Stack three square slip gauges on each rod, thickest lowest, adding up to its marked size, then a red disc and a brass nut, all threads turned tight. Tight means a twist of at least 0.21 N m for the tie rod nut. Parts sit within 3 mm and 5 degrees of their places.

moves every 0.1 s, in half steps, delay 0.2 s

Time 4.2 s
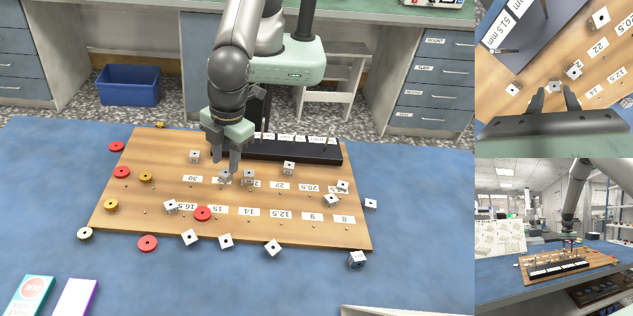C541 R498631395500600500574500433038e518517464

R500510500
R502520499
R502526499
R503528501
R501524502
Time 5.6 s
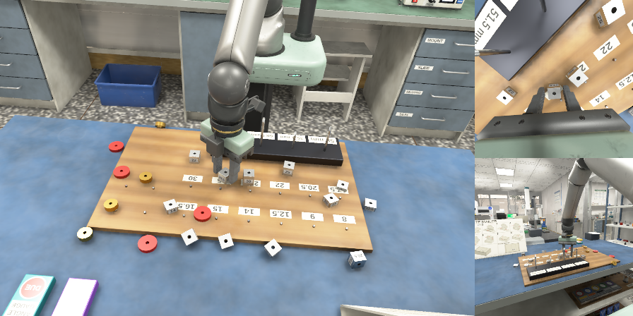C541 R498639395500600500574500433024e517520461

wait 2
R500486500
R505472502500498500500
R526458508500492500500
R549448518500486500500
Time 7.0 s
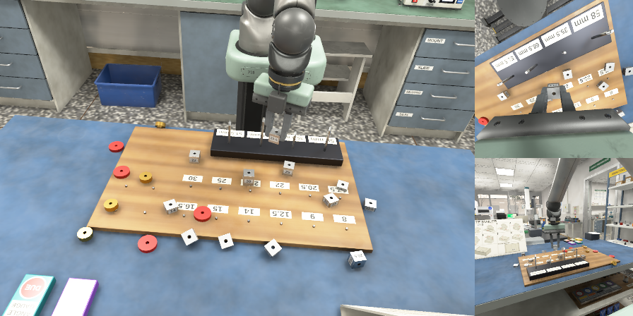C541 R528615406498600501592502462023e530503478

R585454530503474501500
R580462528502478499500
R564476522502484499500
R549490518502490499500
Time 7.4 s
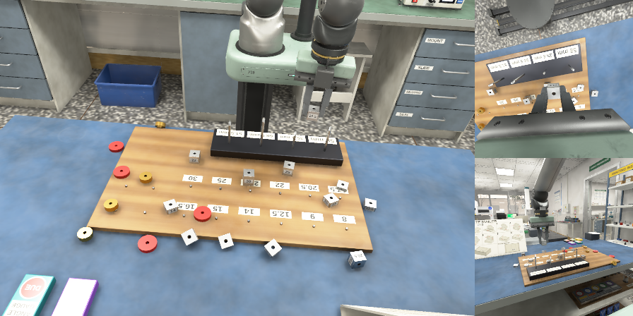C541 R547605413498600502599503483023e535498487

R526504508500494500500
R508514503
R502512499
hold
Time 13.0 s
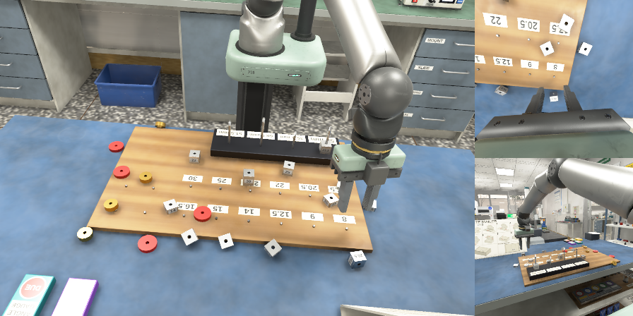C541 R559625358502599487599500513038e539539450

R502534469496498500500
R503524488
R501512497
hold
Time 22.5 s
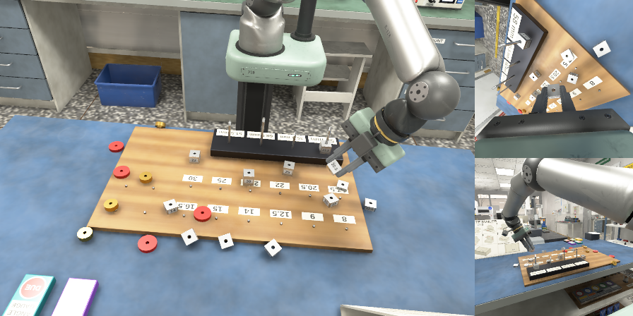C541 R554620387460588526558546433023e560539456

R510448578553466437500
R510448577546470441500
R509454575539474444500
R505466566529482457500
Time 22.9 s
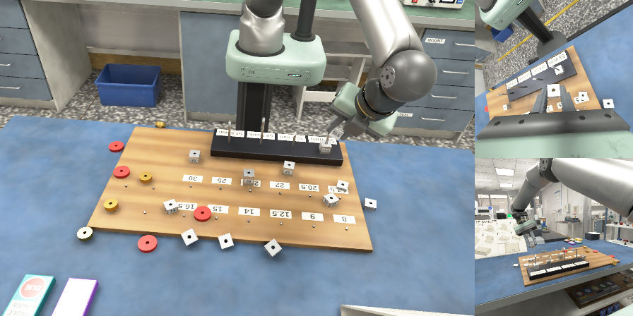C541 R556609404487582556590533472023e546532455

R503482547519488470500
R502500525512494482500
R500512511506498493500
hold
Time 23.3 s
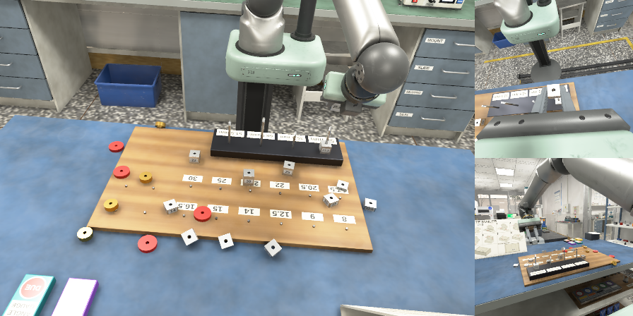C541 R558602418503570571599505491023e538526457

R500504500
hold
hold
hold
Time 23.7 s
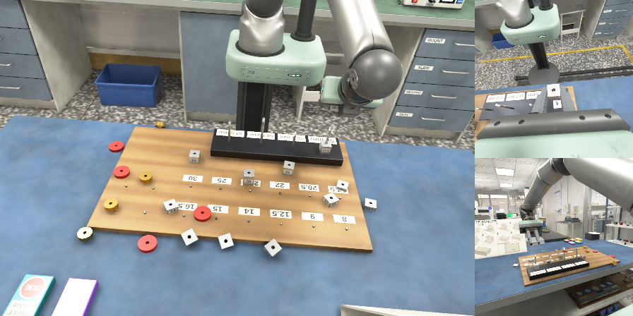C541 R558603419504568573600503492023e538527457

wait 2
R501516493496500500500
R503530486492498501500
R501536488494500501500
R500532496
R500524500500500500500
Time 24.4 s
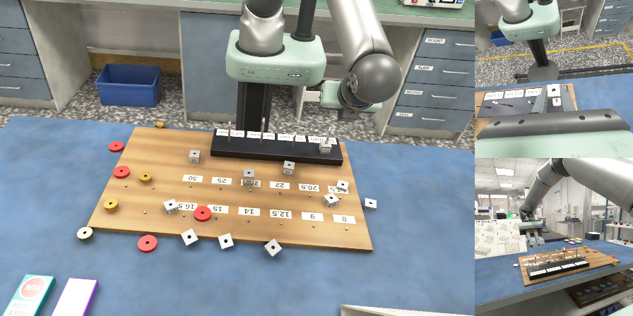C541 R558607417503570571600503493023e538528456

R502518499
R500516500
R500514500
R500514500
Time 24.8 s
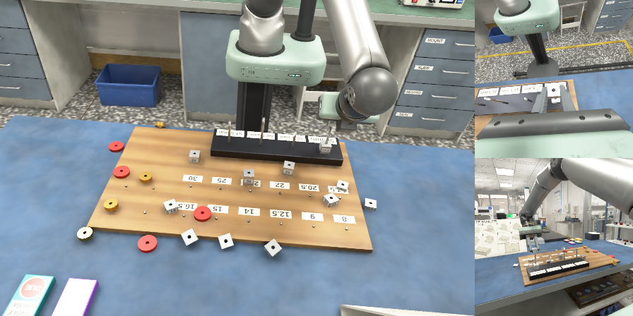C541 R558613417503571571600503492023e538530454

R502516499
R501524497
R501530497
R501534497497500497500
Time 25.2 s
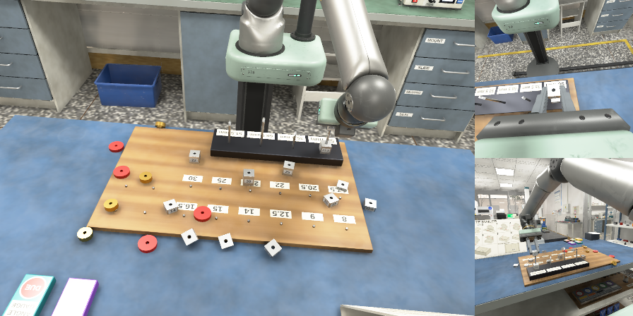C541 R558616417503571571600503492023e539532453

R499544498494500496500
R500534500494500496500
R500524500
R500512500
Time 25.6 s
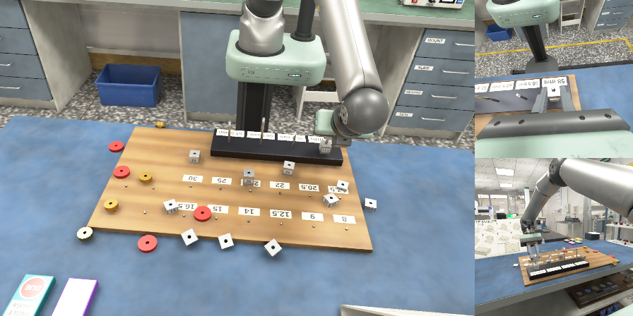C541 R558623417504572570600501493023e538535452

hold
hold
R500500500500500500515
hold
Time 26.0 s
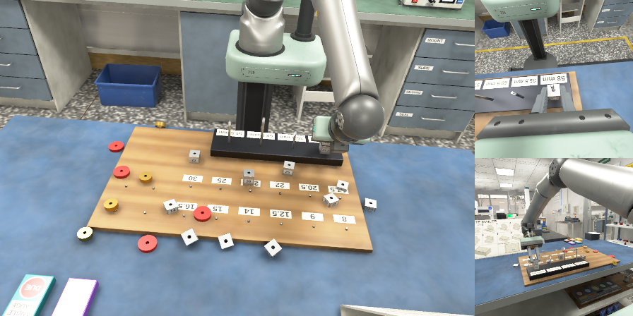C541 R558627417505573569600500493023e538536451

hold
hold
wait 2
R497488488497500499500
R491478475
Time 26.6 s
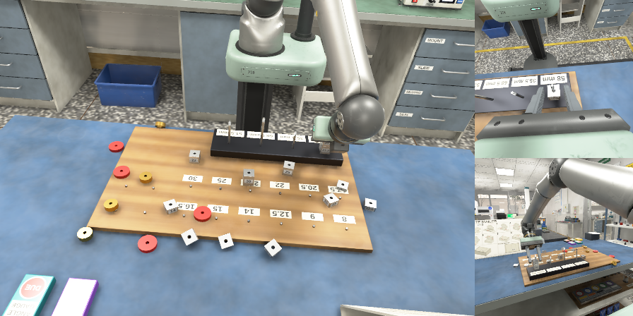C541 R558627417505573569600500493038e538536451

R470474461492496497500
R443476451487492495500
R420482448482490493500
R409494451479488492500
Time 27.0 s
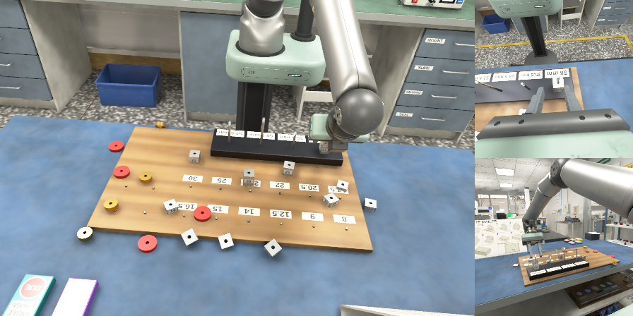C541 R553622410505576565600498495038e537536451

R404502455477486493500
R402504456475486493500
R403506457473484494500
R401506458472484495500
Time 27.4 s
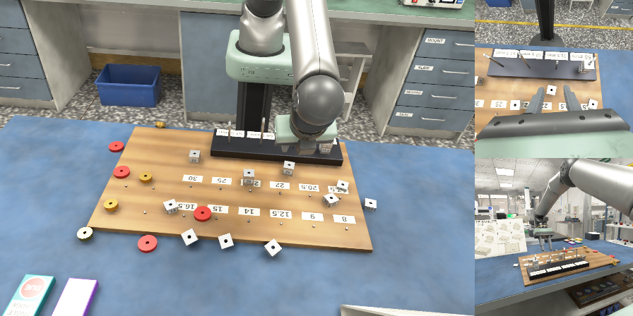C541 R533621400504585553600492505038e527534451

R401506458472482495500
R400506456472482495500
R402506456472482497500
R402504456472482497500
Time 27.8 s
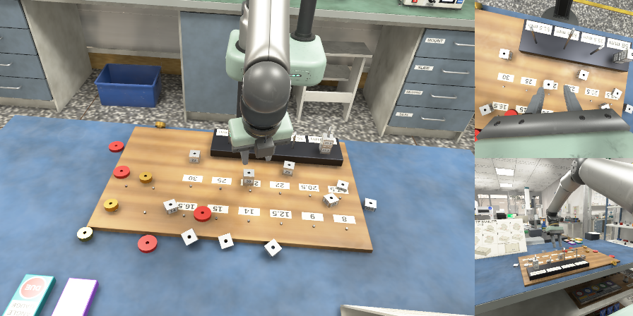C541 R511622390503594534597490520038e517531453

R402504456475482498500
R401508458476484500500
R403514457477484501500
R409520461478486501500
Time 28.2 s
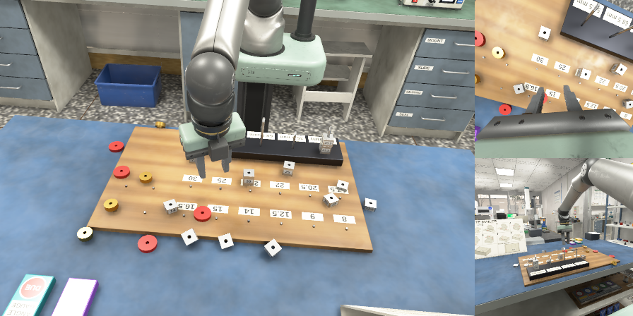C541 R489623380501599515594493535038e506532454

R433532471485490500500
R456540480489492500500
R480536489
R493528499498500501500
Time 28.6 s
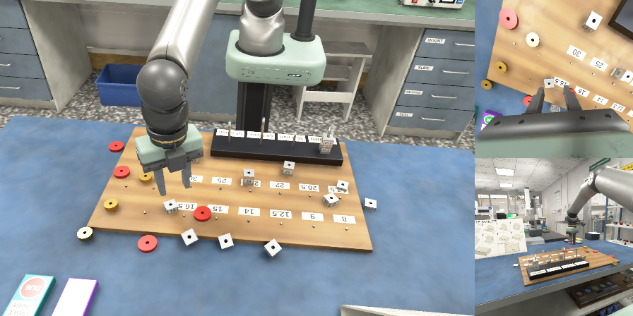C541 R472629373501600502590499544038e496538454

R500512500
hold
hold
R501514502
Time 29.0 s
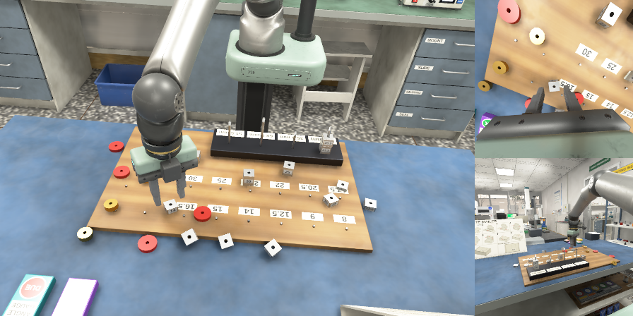C541 R470634372500600500589500545038e494541453

R501526502
R500530500
R500522500
R500512500
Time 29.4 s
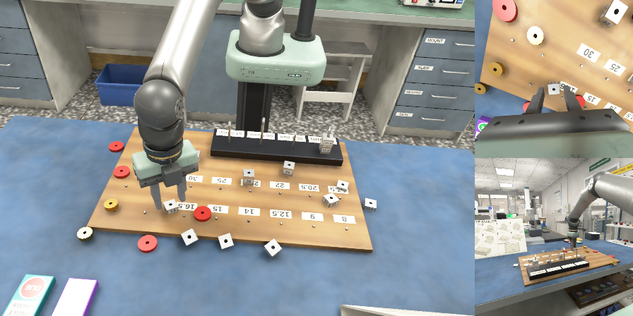C541 R470637372500600500589500545038e494543452

hold
hold
hold
R500500500500500500462
hold
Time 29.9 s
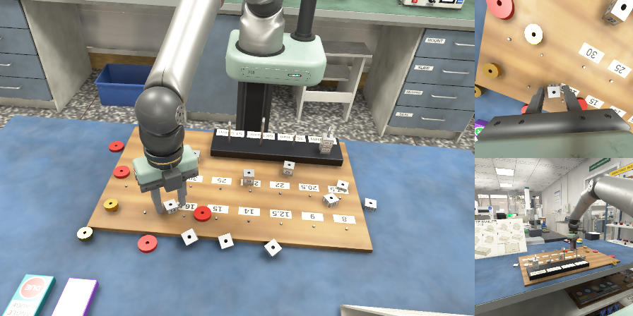C541 R470640372500600500589500545038e494544452

hold
hold
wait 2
R500488500
R503476503
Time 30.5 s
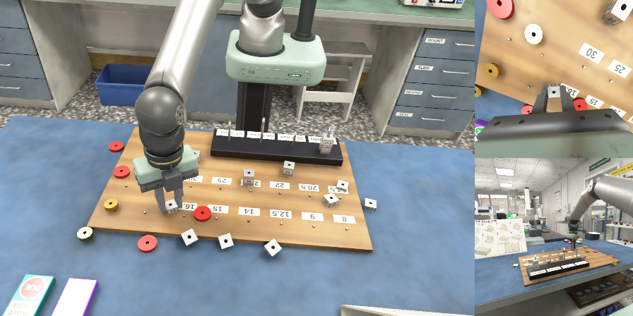C541 R470640372500600500589500545024e494544452

R523466512500504500500
R545464522500506500500
R566464532501510502500
R581466541501514502500
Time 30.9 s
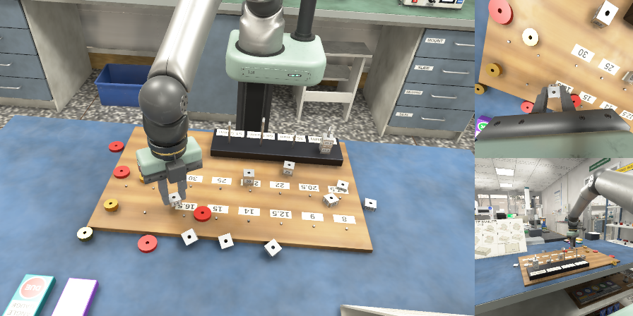C541 R473634374500600500590500543024e495540453

R589470544500514500500
R587472545502514499500
R587474545502516499500
R589474544503518501500
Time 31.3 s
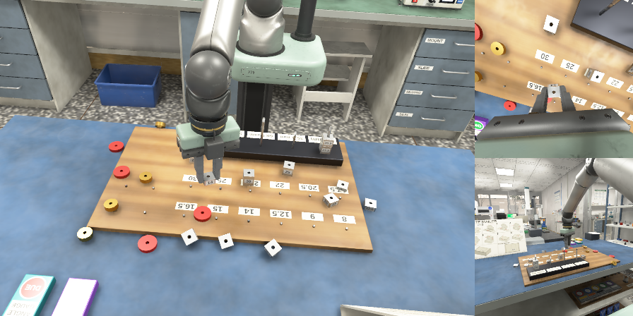C541 R491627383499600500594501534024e505525459

R587474545503518501500
R589474544503518501500
R589474544500518500500
R589474544500518500500
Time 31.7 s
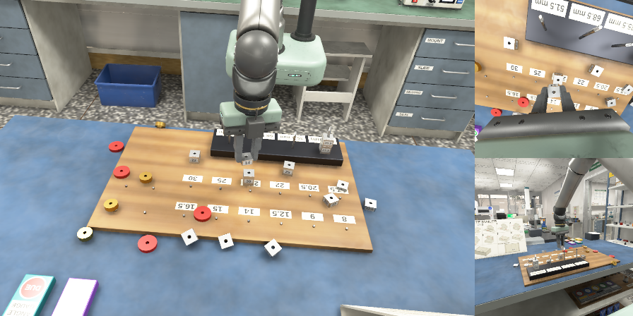C541 R511622393499600501598501521024e516514467

R587474545503518501500
R587474545503516501500
R589476544500516500500
R586476543500516500500
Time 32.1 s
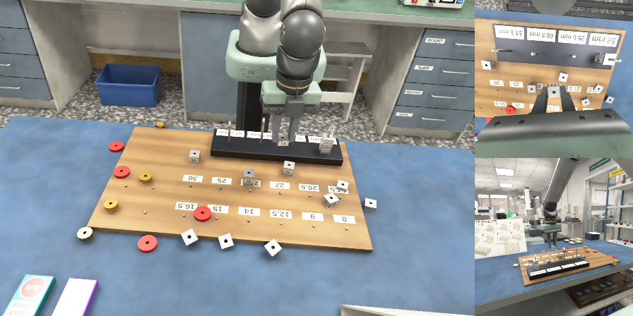C541 R531616403498600502600502507024e526506475

R584480542503514501500
R579484540503510501500
R565494533500508500500
R546504521500506500500
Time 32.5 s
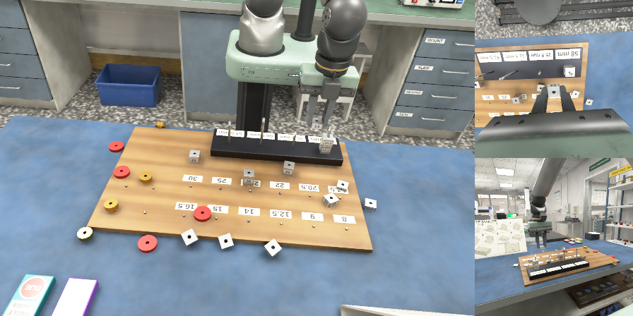C541 R550611412498600503600503496024e535501483

R525514511
R509518505
hold
hold
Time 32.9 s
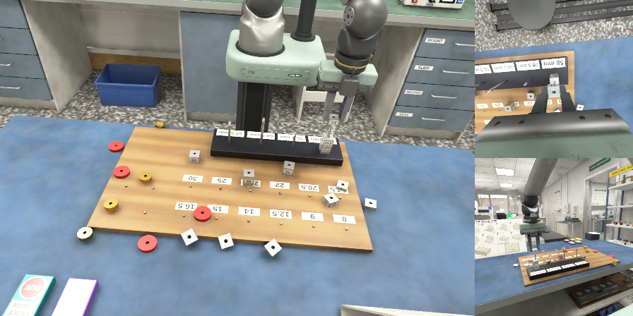C541 R558613417497600503600503493024e539500485

R499500498
hold
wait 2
R500508500
R500518500
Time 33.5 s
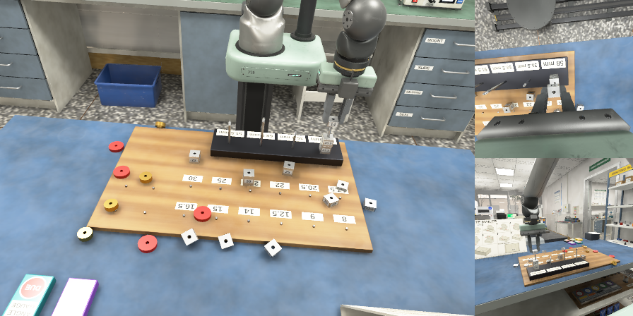C541 R558613417498600503600503493024e539501484

R499520498
R501516497
R502518499
R500522500497500499500
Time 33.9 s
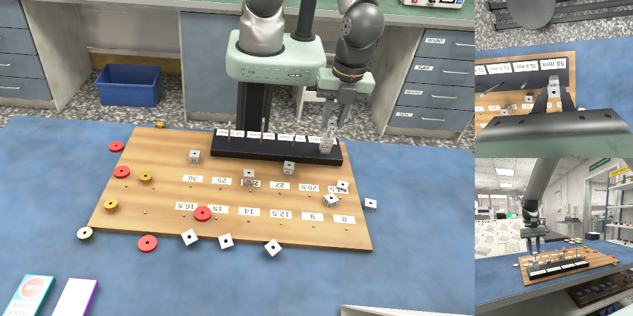C541 R558617417498600503600503493024e539502483

R500524500495500498500
R498522501494500496500
R498512501
R498504501499500498500
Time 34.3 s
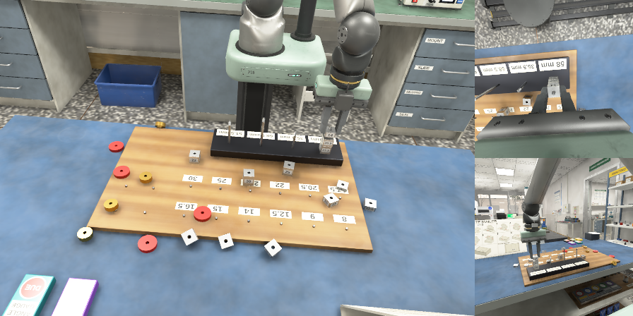C541 R558622417499600500600501493024e540503481

R500500500
hold
R500500500500500500514
hold
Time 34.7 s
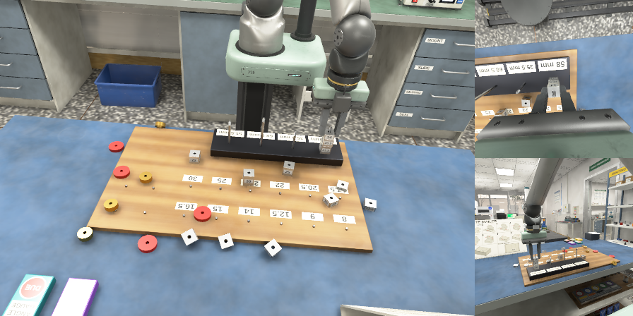C541 R558623417500600500600500493024e539503481

hold
hold
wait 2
R500488500
R500478496
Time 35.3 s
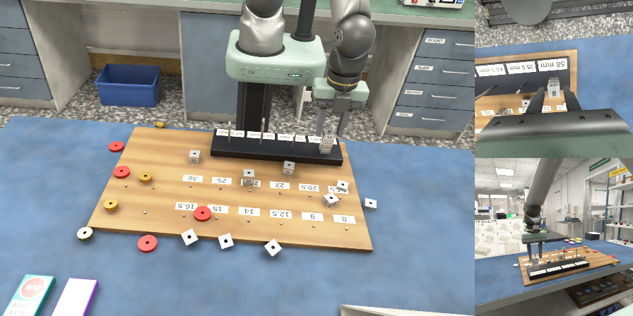C541 R558623417500600499600500493038e539503481

R499478478500494500500
R498486455500486500500
R494498431500476500500
R492508416500470500500
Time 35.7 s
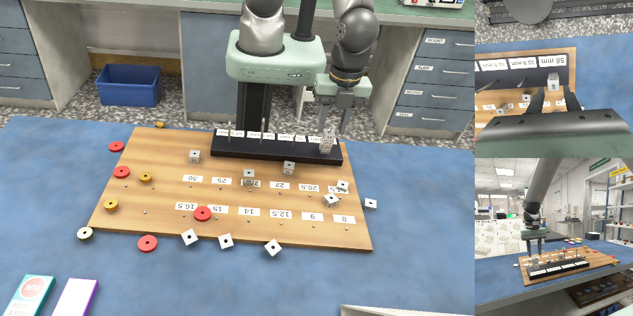C541 R558619413500600499600500496038e539502482

R493516414500466500500
R493518418500466500500
R493526420500466500500
R495534424500468500500
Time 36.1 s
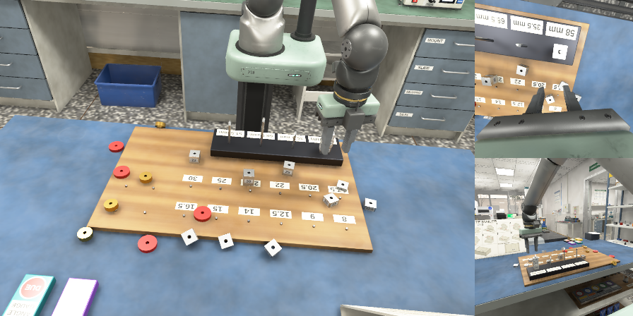C541 R556621395500600500598500519038e537511470

R494544441498474501500
R497546462497482499500
R499538483499490498500
R499526494
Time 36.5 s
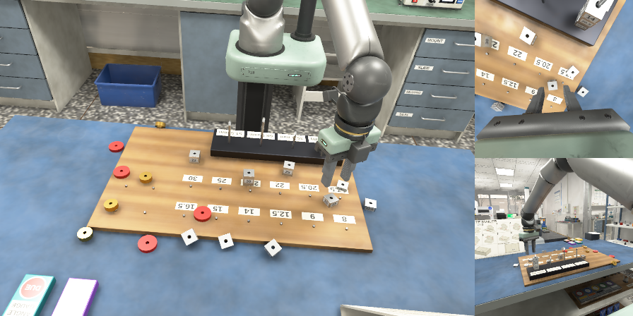C541 R555629381500600500591500540038e536524458

R500512500498500501500
hold
hold
hold
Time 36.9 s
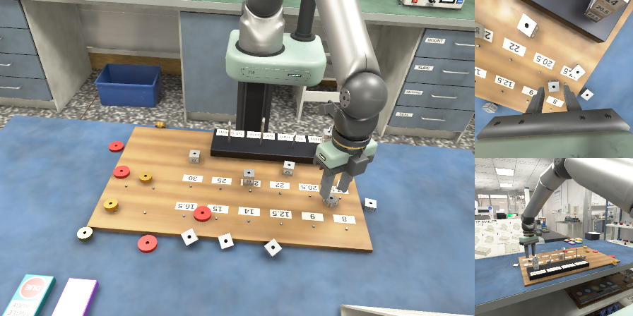C541 R555634379500600500590500543038e535529455

R500514500
R501526502
R501528502
R500522500
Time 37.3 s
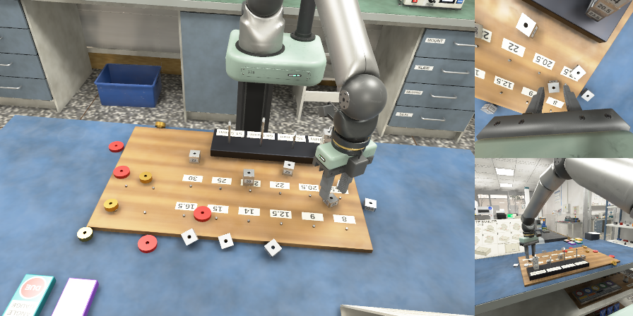C541 R555636380500600500590500543038e535529455

hold
R500504500
hold
hold
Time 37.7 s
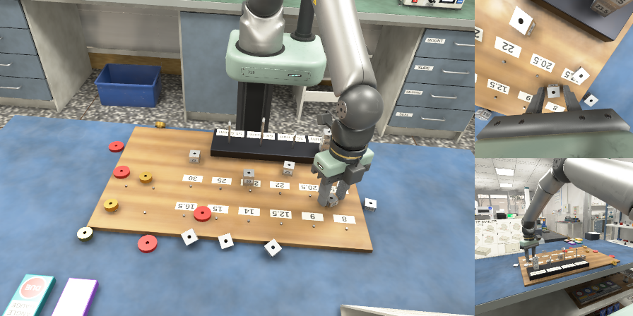C541 R555639380500600500590500543038e536531453

R500500500500500500462
hold
hold
hold
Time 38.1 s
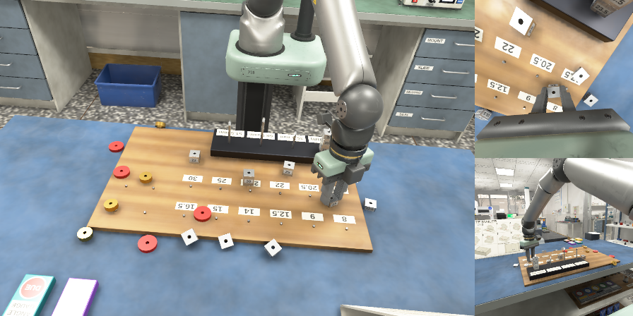C541 R555639380500600500590500543023e536531453

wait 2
R498486501
R498470505500502500500
R490454526500510500500
R480442548503520501500
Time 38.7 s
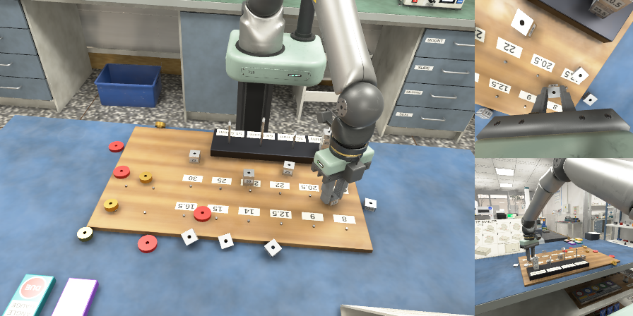C541 R555637380500600500590500543024e536531454

R471436567503528501500
R466436578503532501500
R464436583503536503500
R465440585503536503500
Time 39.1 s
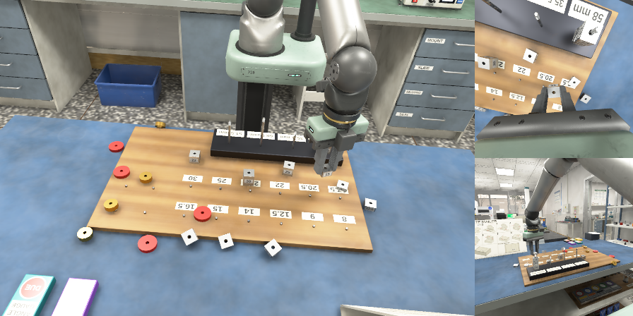C541 R550625392500600500596500527024e534518463

R466446582503532503500
R468452577503528503500
R473468564501522502500
R481484547501514502500
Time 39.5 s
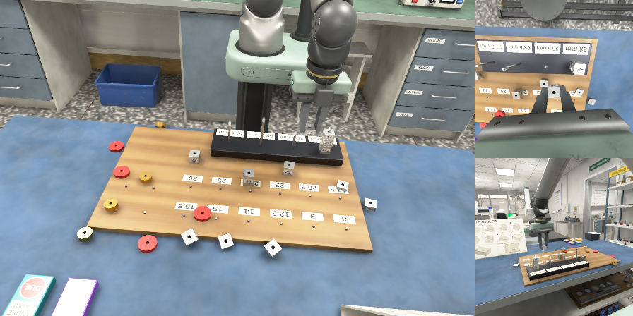C541 R542612410498600502600502502024e532503480

R490502526
R497514508502502499500
hold
R500504500500500500500
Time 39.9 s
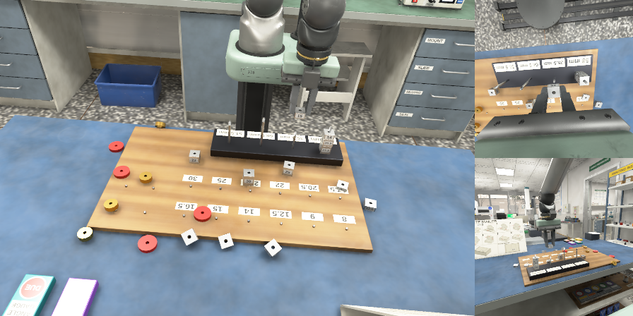C541 R539610419498600503600503493024e531497489

hold
hold
hold
hold
hold
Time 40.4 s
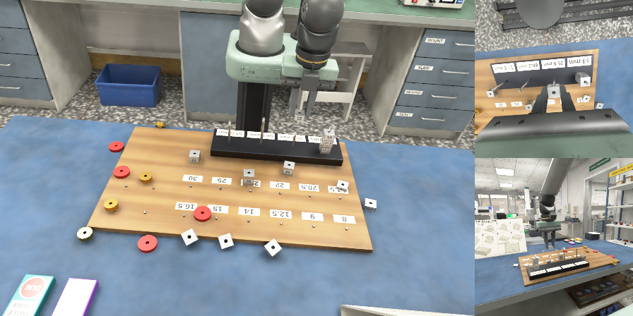C541 R539611419498600503600502492024e531497488

R499514498
R498528496
R499532498
R500528500498500501500
R500522500
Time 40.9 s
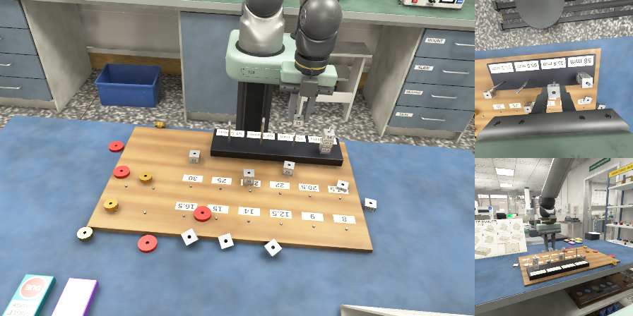C541 R539615418498600503600502492024e531498486

R500516500
R500514500
R500514500
R502514499
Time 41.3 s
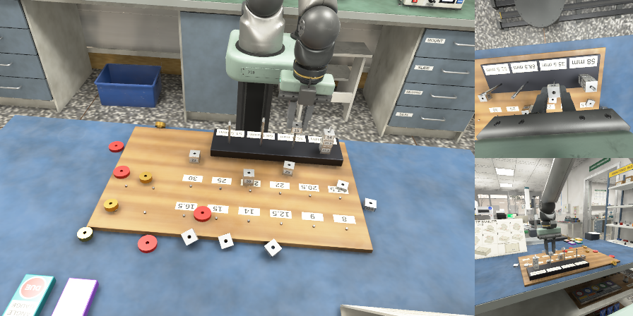C541 R539620418497600502600503492024e531500484

R502516499
R501522497
R499530498
R499536498497500497500
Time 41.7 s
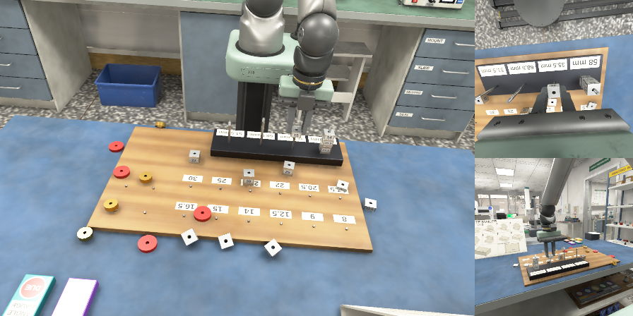C541 R539623418497600502600503492024e532501482

R499538498
R500532500497500497500
R500524500497500497500
R498512501
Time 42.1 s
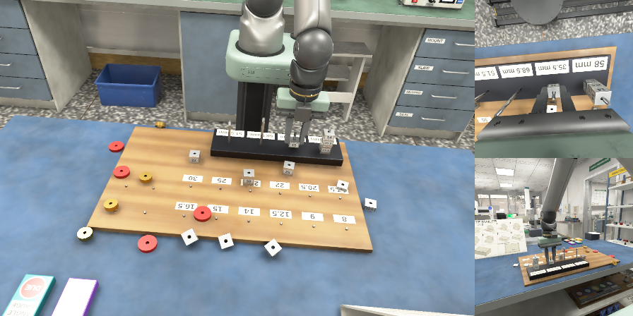C541 R539631418499600501600501492024e532504478

hold
R500500500
hold
R500500500500500500514
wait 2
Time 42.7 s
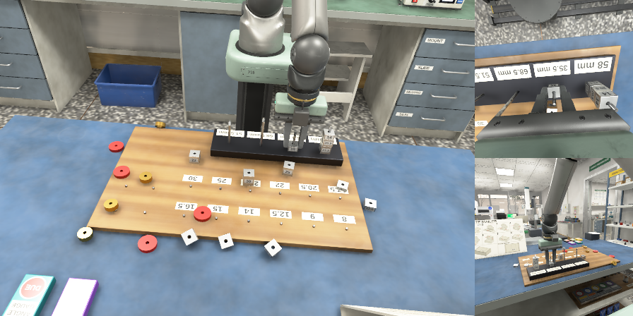C541 R539633418500600499600500492024e531505476

hold
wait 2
R500486500500498500500
R502466499500494500500
R507440495500482500500
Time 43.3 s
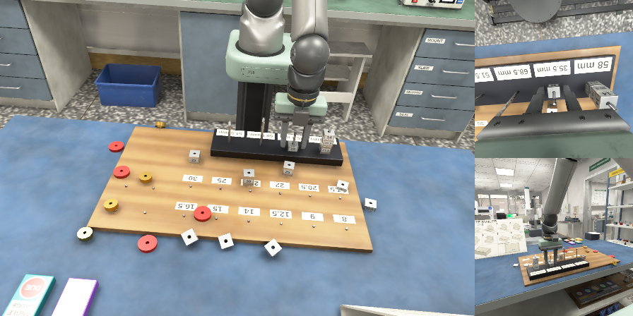C541 R538633418500600499600500492038e531505476

R515422485500468500500
R529428472500458500500
R544450457500452500500
R559480441501446502500
